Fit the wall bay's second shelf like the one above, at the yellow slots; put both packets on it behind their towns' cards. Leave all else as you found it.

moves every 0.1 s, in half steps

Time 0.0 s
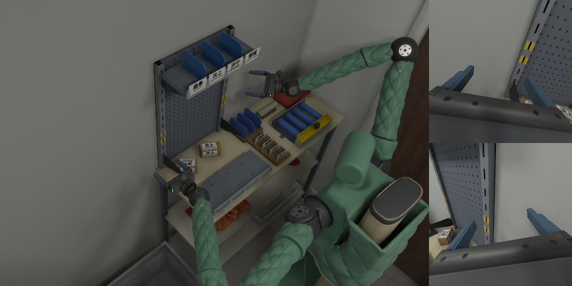C549 R570830630402507519516471594110e733762619 L479863522432507573573499568110e544849359

R504498499 L503496500
B498502500
B493509501
B485517503
B478525504
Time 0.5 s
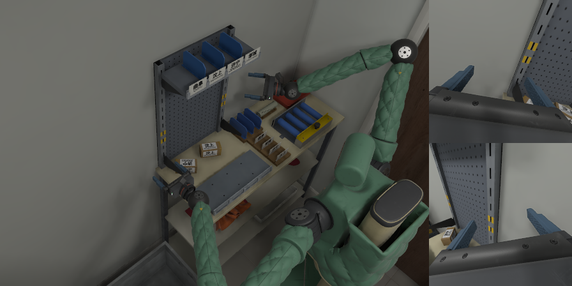C549 R568830624402507518515471595110e732762614 L478863516432507573573499569110e544849354

B471533504
R501494494 B466539505
B461544507
B458548507
B457550507
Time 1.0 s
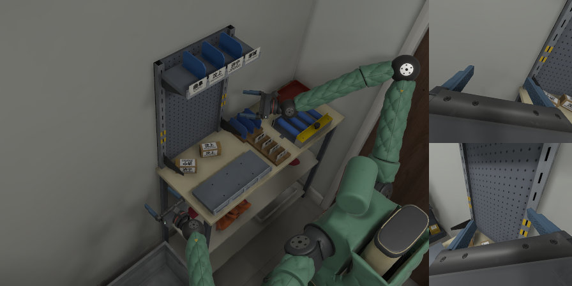C549 R560830590402507516514471595110e725762587 L473863480430507571571499570110e542849323

B456550507
B456551508
L504496499 B459547507
B463543506
B467538506
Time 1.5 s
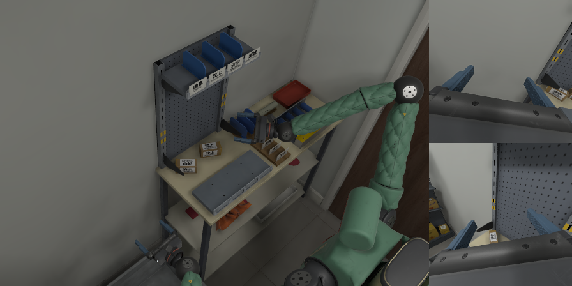C549 R553830554401507514511471595110e717762555 L468863442428507569570499572110e541849286

B473531505
B480523504
B486516502
R504498502
hold
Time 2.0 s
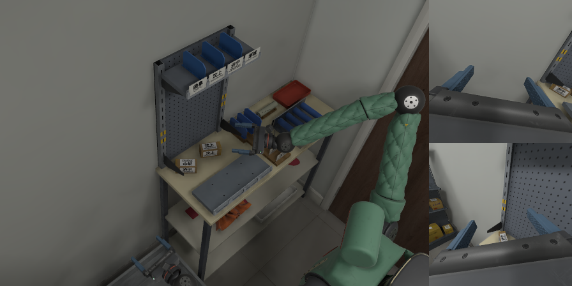C549 R550830541401507513510471595110e714763541 L467863428428507569569499572110e540849270

hold
hold
hold
hold
hold
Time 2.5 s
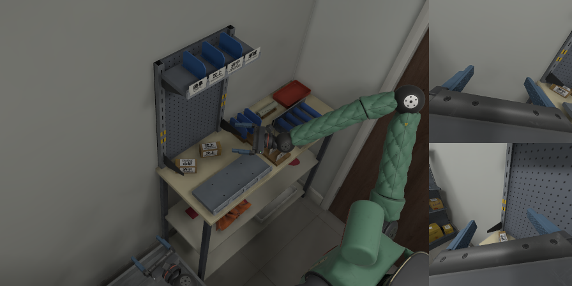C549 R550830541401507513510471595110e714762540 L467863428428507569569499572110e541849270

hold
hold
hold
hold
Le492514503
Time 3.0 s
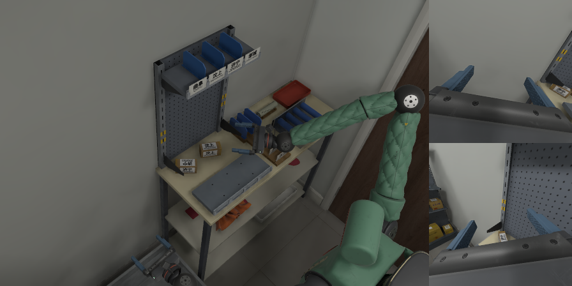C549 R550830542401507513510471595110e714762541 L467863429428507569569499572110e541849270

Le490526503
Le488534501
Le490530500
Le490528503
Le491526502
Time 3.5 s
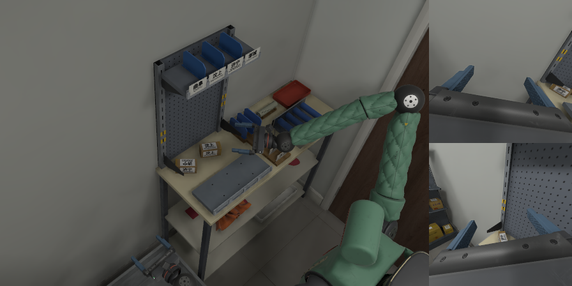C549 R550830542401507513510471595110e714762541 L467863429428507569569499572110e540856269

Le489530506
Le491528502
Le491528502
Le491528502
Le491524504
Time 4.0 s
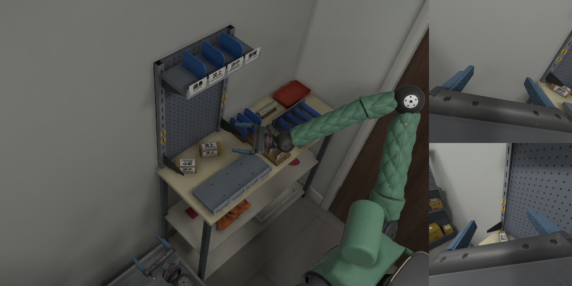C549 R550830542401507513510471595110e714762541 L467863428428507569569499572110e539863269

Le491524504
Le491528504
hold
Le492518506
hold
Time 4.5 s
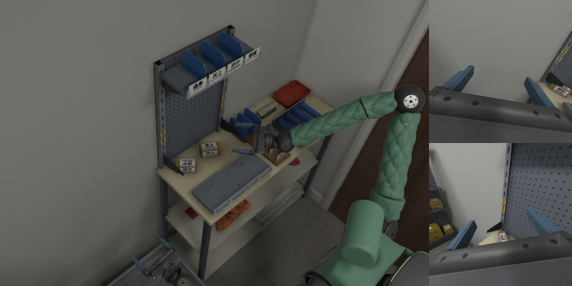C549 R550830542401507513510471595110e714762541 L467863429428507569569499572110e538868269

hold
hold
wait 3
R503496498503498500500
R501494494506496501500
R501494492507496502500
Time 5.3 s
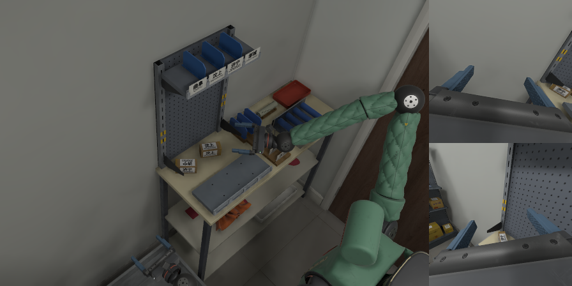C549 R550830541401507512509469595110e715763541 L467863428428507569569499572110e538869269

R500492490510494503500
R499492486512492503500
R500490483515492504500
R498488481518490504500
R499486478519488506500
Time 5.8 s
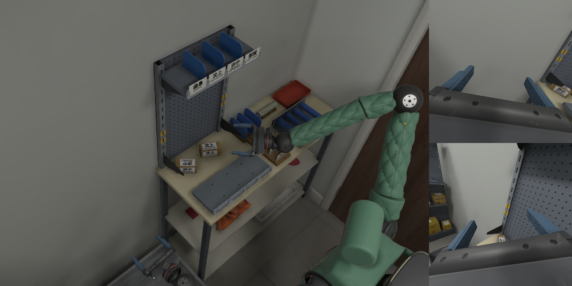C549 R549828537400503505504458591110e714764543 L467863429428507569569499572110e538869269

R499488476522488506500
R500486473523486508500
R500486470526486508500e486510515
R502486469529484508500e488508514
R502484463532482509500e488512517
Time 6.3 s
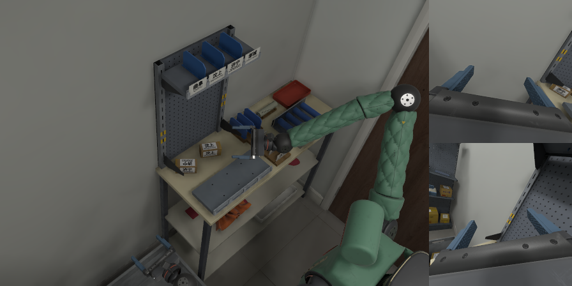C549 R548825530400497492496438578110e714767546 L467863429428507569569499572110e538869269

R502484463531482512500e490518523
R504484462535482514500e489522526
R506484461536482515500
R509484458538482517500
R513486458539480519500
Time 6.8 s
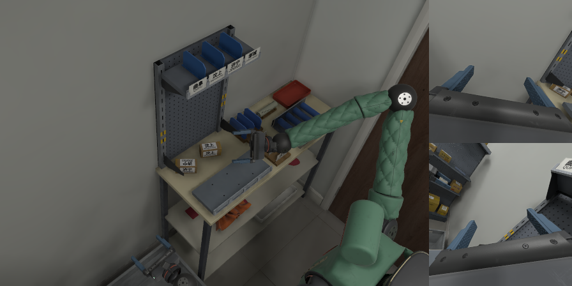C549 R548822520404491475494415553110e714771551 L467863429428507569569499572110e538869269

R515486454543478521500
R517488455544480522500e491528532
R519490456545480524500e491528532
R522494456546478525500e490528530
R525494456546478528500e490526527
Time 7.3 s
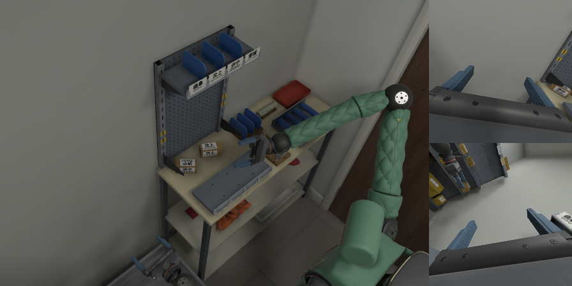C549 R551819509412488455504402518110e714777558 L467863429428507569569499572110e538869269

R528498457547480530500e490528527
R530500460547480533500e492528526
R532502463548478534500e492528526
R532506466549478536500e492528526
R533508470549480536500e494528525
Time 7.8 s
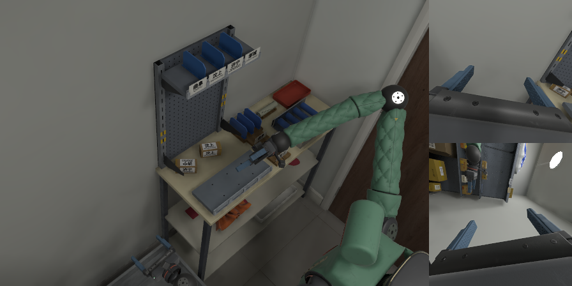C549 R559820497427490432536411474110e715784565 L467863428428507569569499572110e538869269

R534512472549480539500e494530525
R535516476550480540500e495528524
R536520481551480542500e495528524
R534522485552480543500e495528524
R533526490549480543500e494530522
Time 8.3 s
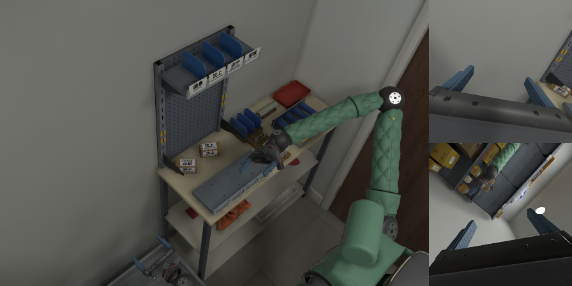C549 R567826491443503418570451449110e716792571 L467863428428507569569499572110e538869269

R529528496549480543500e496530521
R527530500551480545500e497530520
R526532505548480544500e497528520
R524534512549480546500e500530520
R519534516551482545500e500530520
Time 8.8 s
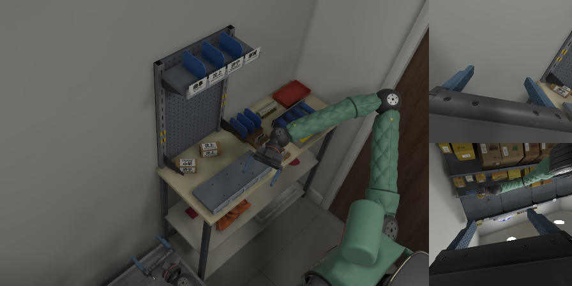C549 R573834492453521414588507454110e718800576 L467863428428507569569499572110e538869269

R516536521551482545500e500532520
R512532526549482543500e500530517
R510534533549482543500e500532517
R505532536549482543500e500530517
R501530542549484543500e502530516
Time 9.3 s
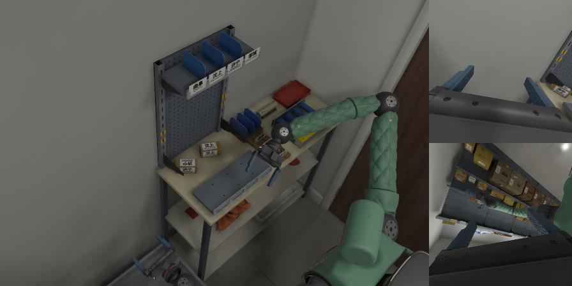C549 R576844499455541421580557484110e720809581 L467863428428507569569499572110e538869269

R498528544550484540500e504530515
R498526544548484537500e501528514
R494522549548484537500e502528513
R494518552546486535500e504526512
R491516554548488534500e504528512
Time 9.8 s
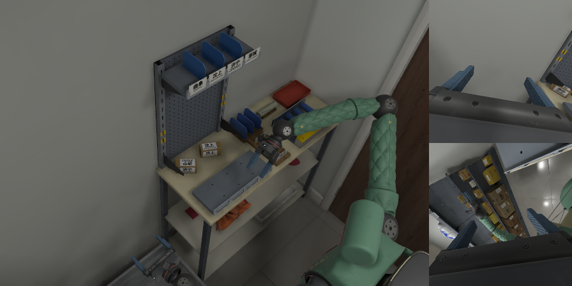C549 R574851512448557436555579526110e723816584 L467863429428507569569499572110e538869269

R491512554547488533500e504526512
R490510557547488530500e503526510
R489504558546490528500e503526510
R487502557543492528500e504524509
R490500557542492526500e506522508
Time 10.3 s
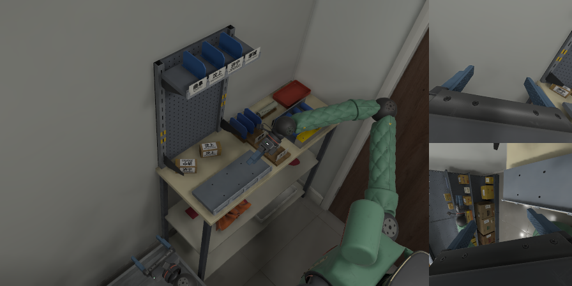C549 R570854527437565457529571564110e726823587 L467863429428507569569499572110e538869269

R491496554541492522500e503520508
R492494553540494520500e500522507
R491492552537494520500e503522508
R493490550536494518500e503520508
R494488549535496516500e502518506
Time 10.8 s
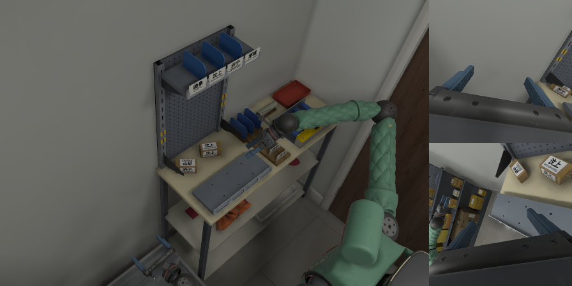C549 R567853542427564476512546588110e729828588 L467863428428507569569499572110e538869269

R496486545534496515500e504516505
R498488541530498513500e501516504
R497486540528498511500e501514504
R498484537526498511500e501512504
R500486533523498510500e501514504
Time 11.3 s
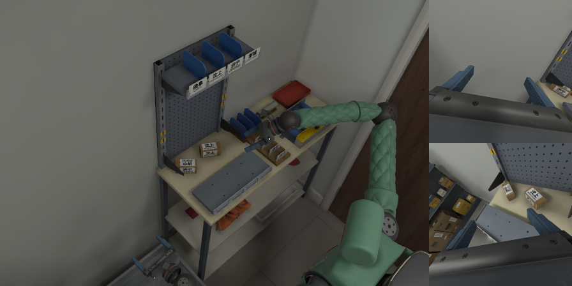C549 R566850553421560491506522597110e731832589 L467863428428507569569499572110e539869269

R501486532522500509500e501512504
R502488526520500507500e500510503
R501488522516500505500e497506502
R502490519514500505500e497506502
R502490516511500504500e497506502
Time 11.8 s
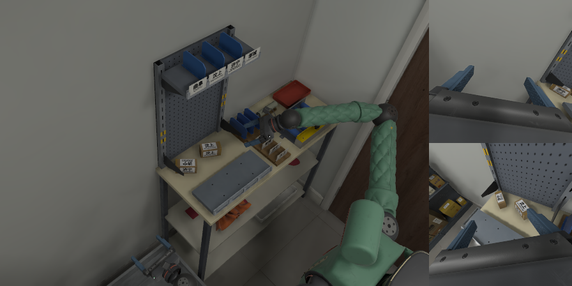C549 R566847560417556501505505600110e732834589 L467863428428507569569499572110e539869269

R504492512508500504500e497508502
R503494508507500502500
R502496503
hold
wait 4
R506496501
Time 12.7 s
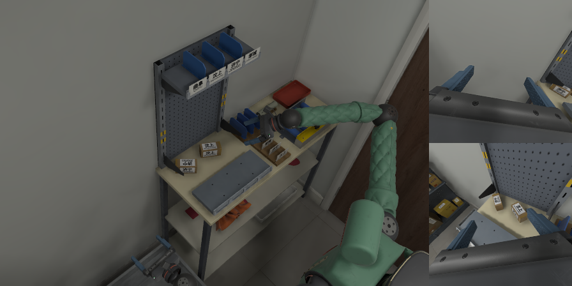C549 R566846562416555504504500600110e733835590 L467863429428507569569499572110e539869269

R507496500
hold
hold
R503496500
R502498503500502500460 L505498506500500500460
R502512519500512500460 L513500538495500496460
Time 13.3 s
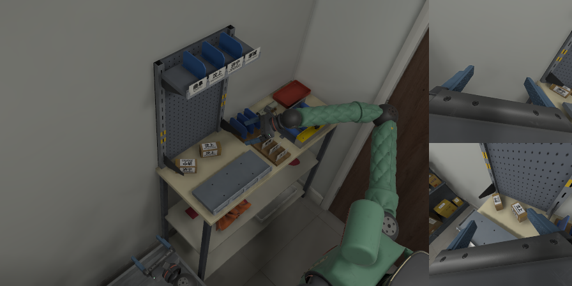C549 R566846562416555504505500600110e733835589 L467863429428507569569499572110e538869269

R501528539499524498460 L522504573491502492460
R501544559496536495460 L527508597489502488460
R502554573498546494466 L530508600489502488466
R503558580498552494500e469498506 L531506599487502490500
R504558579498552494500e462496506 L530506597487502490500
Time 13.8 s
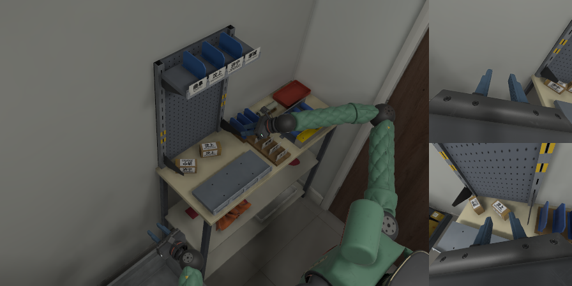C549 R566859578425558530538501592036e730835590 L473865452430521568570500571036e516870289

R506558578498552494500 L531506599489502488500
R505556574498550494500 L532506596489502488500
R507546562498542494500e462506509 L533506600489502488500e422502626
R507534547499532496500e461502504 L530506597489502488500
R506516525499518498500e472502503 L532504596487502490500
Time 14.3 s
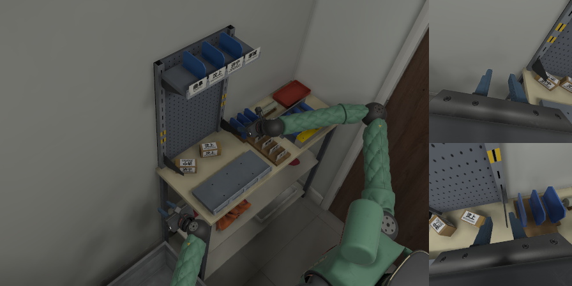C549 R567873596446563556572500570036e721836592 L481868479435536567571500570036e495871320

R505502506500506500500 L532506596487502490500
R504496499 L532506596489502488500
L532506596489502488500
L530506597489502488500
L530506600489502488500
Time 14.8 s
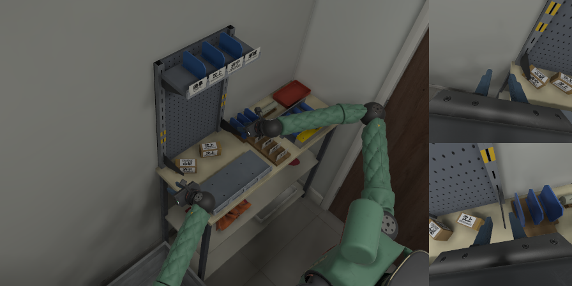C549 R567873597447563557573500568036e720835592 L489871505440550563573500569036e484870354

L530506597487502490500
L533506598487502490500
L531506594490502490500e494490619
L528504584491500492500
L517500550495500494500
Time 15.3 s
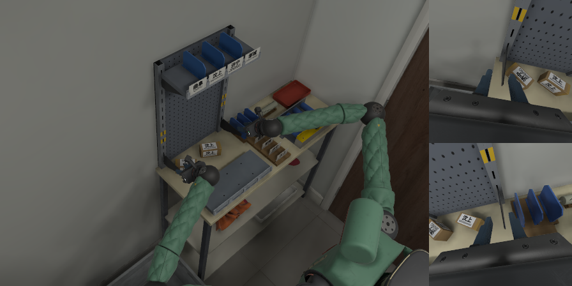C549 R567873597447563557573500568036e720835592 L496873531446562558573500568036e482867384

hold
L499496496
hold
hold
hold
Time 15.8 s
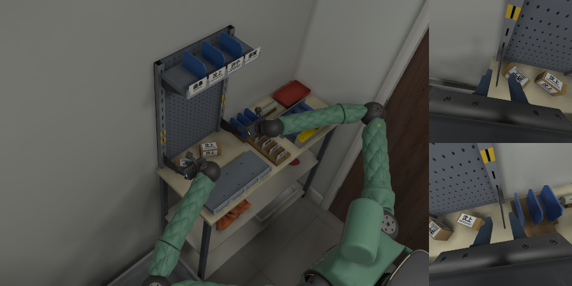C549 R567873597447563557573500568036e720835592 L497873533447563557574500568036e482867387

R499500498 L500496497
R496498498
hold
hold
hold
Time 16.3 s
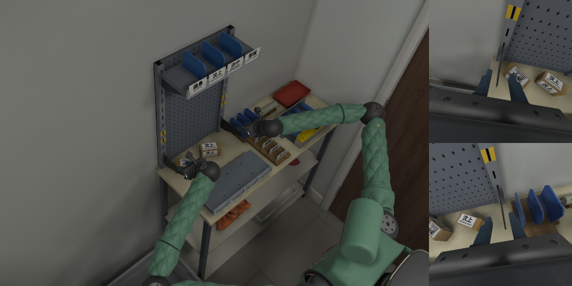C549 R566874597447563557573500568036e719835592 L497873533447563557574500568036e482867387

R494518509499500498490 L493518508496500498490
R486540518495500496500 L485540516495498496500
R478556527494500495500 L478554524494498495500
R476554528496498495500e465520506 L476552525
R475544526 L476544525498500497500
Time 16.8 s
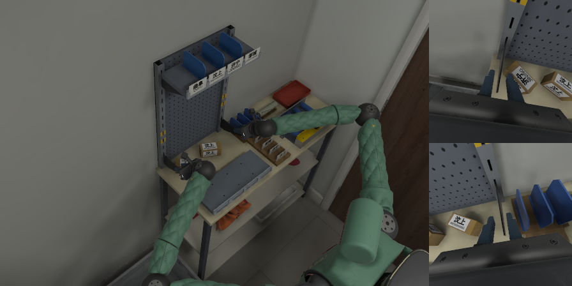C549 R562884603449567554573500568026e715839593 L493884538449567554573501568026e482871390

R478534524500500500500 L477534522
R477530522 L477528522
R478526521 L480528523
R487518512 L488518514
R496504505
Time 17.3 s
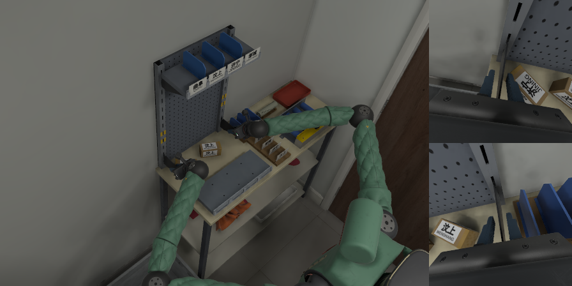C549 R556893609449567554573500568026e710843595 L487892544449567554573500568026e482875394

hold
R503494498500500500474 L503492498501500502474
hold
L500498500
hold
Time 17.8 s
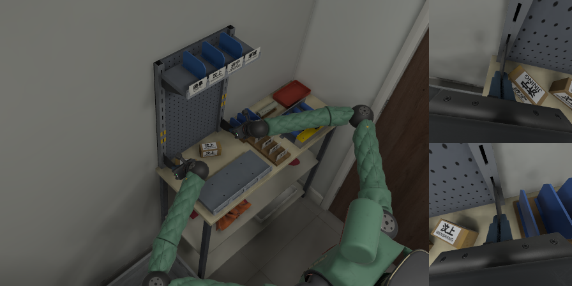C549 R556893609449567554573500568003e710843595 L487892544449567554573500568003e482875394

hold
hold
R500488497 L499488498
R500478497 L499480498
R500478497e489492498 L502480499
R504486495 L505486496
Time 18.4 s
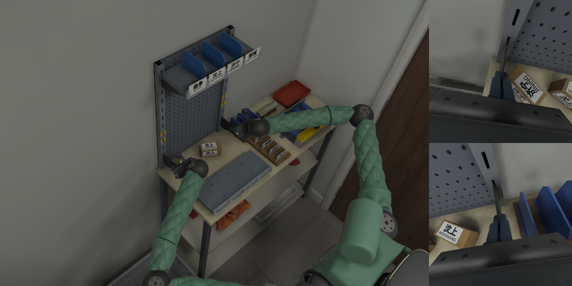C549 R556891609449567554573500568003e710842594 L487890544449567554573500568003e482874394

R514492485 L514492485
R524492475 L524492475
R527476472 L527476472
R522456476e499500498 L523454478499500498500e500480500
R514430485499500498500e500470493 L514430485e503466508
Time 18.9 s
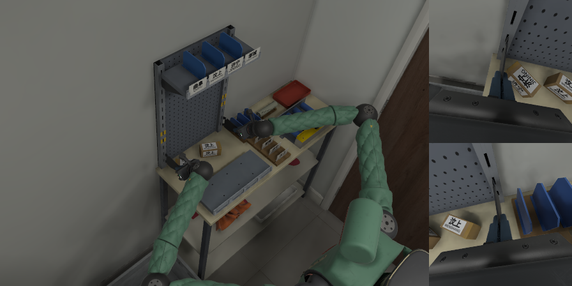C549 R561886604449567554573500568003e714841594 L492885539449567554573500568003e482871391

R505412494e494458489 L505412494499500498500
R502398496499500498500e489456488 L502400496499500498500
R502404496498500497500e488468491 L502400496499500498500
R502402499e486468491 L503402498499500498500
R502408499499500498500e486470491 L500410500
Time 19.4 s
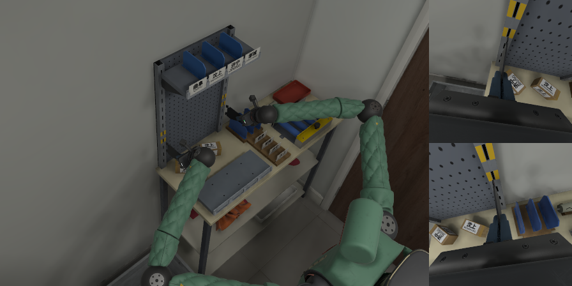C549 R562862603451569553573500568003e714829591 L493861538451569553573500568003e483859394

R493430508e478478494 L493428508499500498500
R485456514e473490498 L486456515
R487482512 L488482514
hold
hold
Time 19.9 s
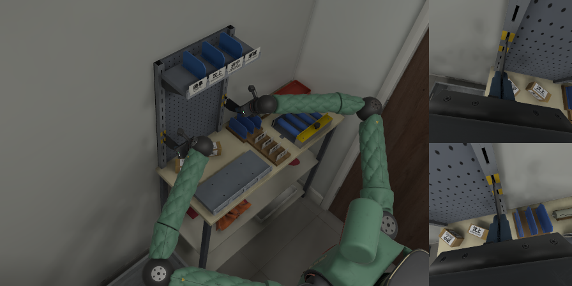C549 R559852606451570552573500568003e712825589 L490852541452570552573500568003e484854398

hold
hold
hold
hold
R502496499
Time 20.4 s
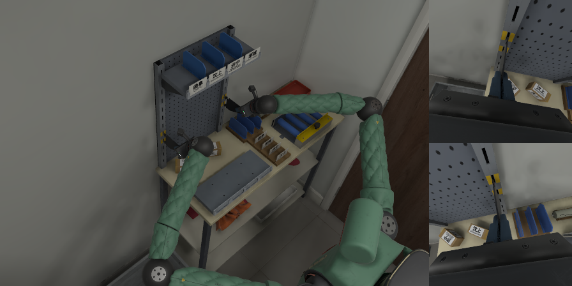C549 R560852605451570552573500568003e712825589 L490851540451570552573500568003e484854398

hold
hold
hold
R499496498 L499496498
R495496504 L495496504
R487496512 L488496514
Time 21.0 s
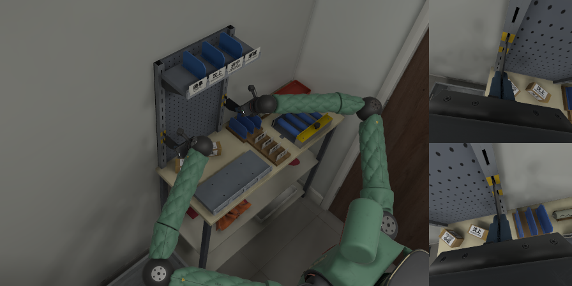C549 R559852606451570552573500568003e712825589 L489851541451570552573500568003e484854398

R480496520498500501500 L481496522
R486496515 L486496515
R496498505 L495498504
R502500499 L500502500501500502500
R500508497 L502508499
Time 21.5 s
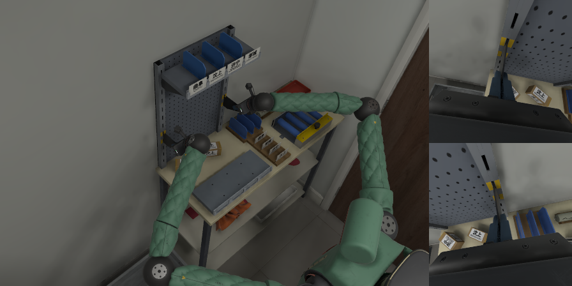C549 R556852609451570552573501568003e709826590 L487852544451570552573500568003e484855400

R500512497503500500500 L502514499501500502500
R502510496504500502500 L502512499502500503500
R502506496 L502508499
hold
L500498497
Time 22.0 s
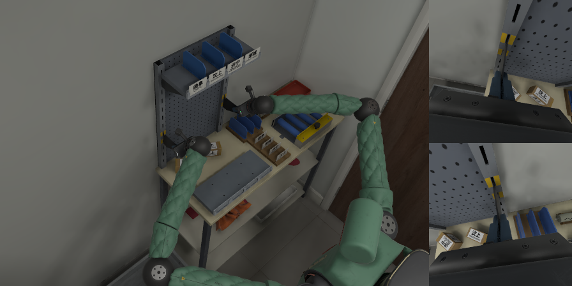C549 R556855609450569553573500568003e710827590 L487854544450569553573500568003e484856399

hold
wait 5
R502496496500500500523 L502498499500500500523
hold
hold
hold
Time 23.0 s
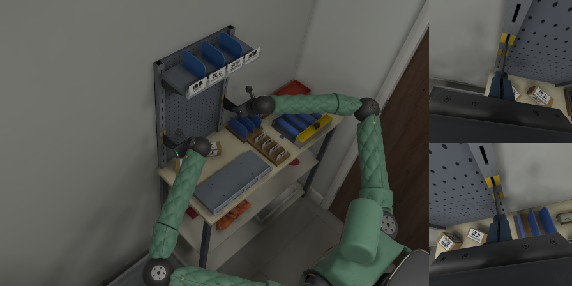C549 R556855609450568553573500568003e710827590 L487854544450568553573500568003e484856399

hold
hold
hold
hold
R508484491 L510484490
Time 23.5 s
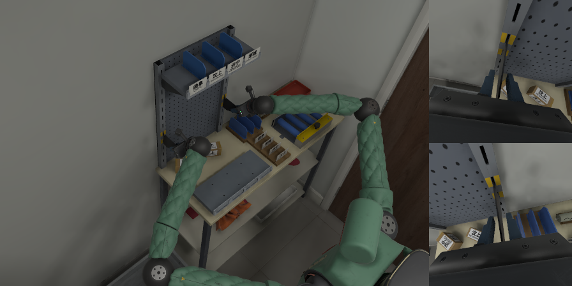C549 R556855609450569553573500568026e710827590 L487855544450569553573500568026e484856399

R522460476e505484494 L524460475
R539440466497502500500 L539440459500498497500
R551430462493506500500 L552432449501494492500
R553448481481516504500 L563450448503484480500
R552480513466528508500 L570486453506474465500
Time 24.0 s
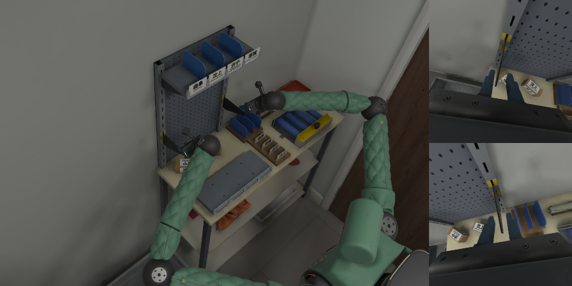C549 R566842602452571551577506564026e717823588 L498842534452571551569494572026e484851397

R553506538454536509500e522520506 L576510458510466453500e500512510
R555512544450540510500e525522506 L582518456511460447500e499516508
R558510541448542511500e523526508 L590520453508458444500e498522511
R553510538450542510500e518528507 L591522457507458445500e495528514
R547520540449544505500 L589530466504456445500e500530523
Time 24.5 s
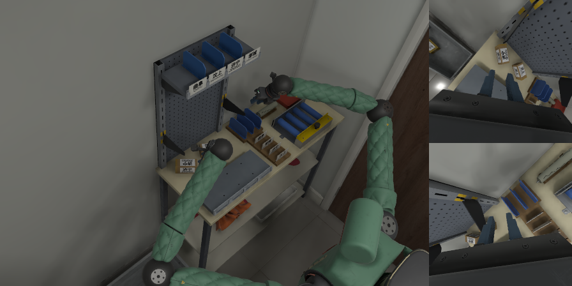C549 R579845612459585534590533528026e726828589 L518846523470584545535466587026e484854397

R537532540448546501500 L591540475501454444500e500532527
R527544540450546497500 L591550485497454445500
R520552537452546493500 L590556493491454447500
R515558536453548490500 L590558500488454447500
R511560534453548487500 L591560502487454445500
